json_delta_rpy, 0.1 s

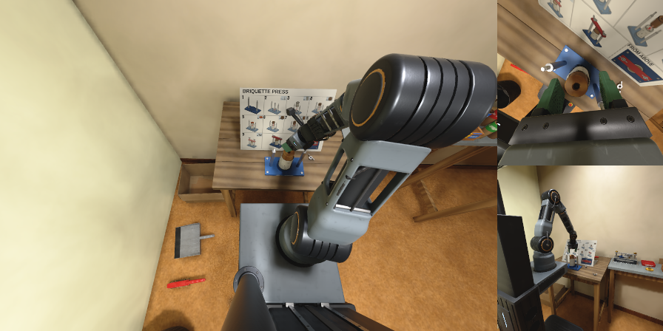R 425 -10 1004, 30 27 -91, 70 -71 2, 59. Base. Head 0 62. Camera 4 167 1593, 47 0 -88, 0 -100 0

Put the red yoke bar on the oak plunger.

{"arm": {"position": {"x": 9.6, "y": -6.0, "z": 16.7}, "rotation": {"roll": -1.3, "pitch": 0.6, "yaw": 3.1}}}
